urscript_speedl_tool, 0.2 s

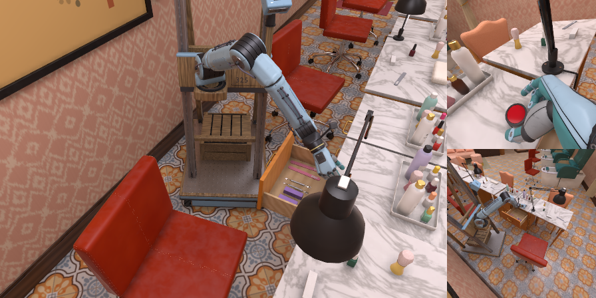R 455 936 825, 73 67 -11, -16 1 -99, 49, tips 15 2 125, 15 89 125, 6 44 75, -10 40 66, -21 39 59. Camera 1201, -1 69 72, 100 1 0

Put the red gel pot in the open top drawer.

speedl(in_tool([-0.026, 0.003, 0.050, -0.01, 0.01, -0.02]), a=5)
rq_move(131)
set_thumb([0.000, 0.005, 0.004])
set_index([-0.002, 0.016, 0.000])
set_middle([0.000, 0.000, 0.000])
set_ring([0.000, -0.006, 0.000])
set_little([0.000, 0.000, 0.000])
